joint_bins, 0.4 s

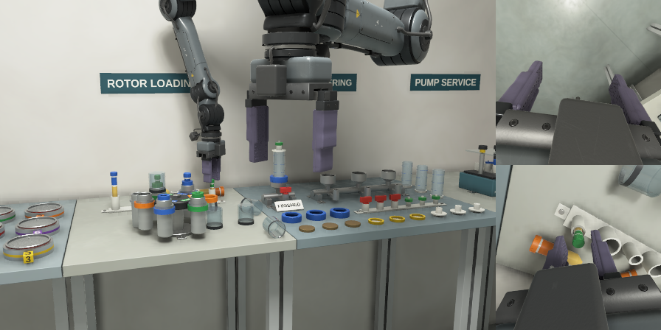R joints -6 68 -94 88 10 -20 -13, -26 -452 87, 0 0 -100, 98 19 0, 34. L joints 13 2 4 87 6 -100 -10, 505 295 301, 0 0 -100, 0 -100 0, 94. Torso joints 756. Base. Camera 957 655 394, -71 -68 -18, -69 72 0

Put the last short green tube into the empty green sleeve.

128 123 128 121 127 130 127 31 128 128 128 128 128 128 128 255 128 128 128 128
